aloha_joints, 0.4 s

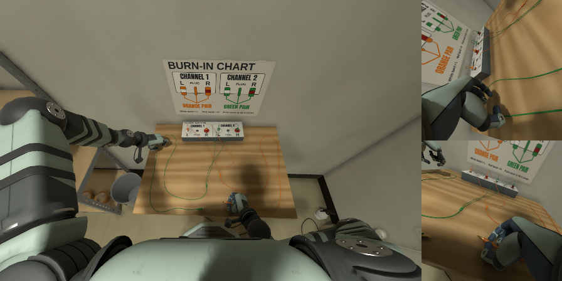R joints 19 43 70 127 -73 47 -121, 272 -76 3, 11 48 -87, 97 -23 0, 0, tips 15 30 90, 16 45 91, 6 37 58, -9 34 52. L joints 105 28 4 88 -25 -3 -83, 525 249 38, 12 8 -99, -55 84 0, 13, tips 14 -21 90, 14 -57 91, 6 -37 62, -8 -34 55. Torso joints 804. Base. Head 0 57. Camera 124 0 724, 54 0 -84, 0 -100 0
[1.827, 0.490, 0.070, 1.537, -0.443, -0.047, -1.452, 0.16, 0.014, -0.021, 0.090, 0.014, -0.057, 0.091, 0.006, -0.037, 0.062, -0.008, -0.034, 0.055, 0.336, 0.758, 1.228, 2.211, -1.268, 0.817, -2.119, 0.00, 0.015, 0.030, 0.090, 0.016, 0.045, 0.091, 0.006, 0.037, 0.058, -0.009, 0.034, 0.052, 0.804, 0.000, 0.000, 0.000, -0.001, 0.998]

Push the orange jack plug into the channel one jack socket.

[1.827, 0.490, 0.070, 1.537, -0.443, -0.047, -1.451, 0.17, 0.014, -0.022, 0.091, 0.014, -0.057, 0.092, 0.006, -0.037, 0.062, -0.008, -0.034, 0.055, 0.250, 0.777, 1.358, 2.275, -1.248, 0.778, -2.365, 0.00, 0.016, 0.031, 0.089, 0.016, 0.042, 0.090, 0.006, 0.037, 0.057, -0.009, 0.035, 0.050, 0.804, 0.000, 0.000, 0.000, -0.001, 0.998]
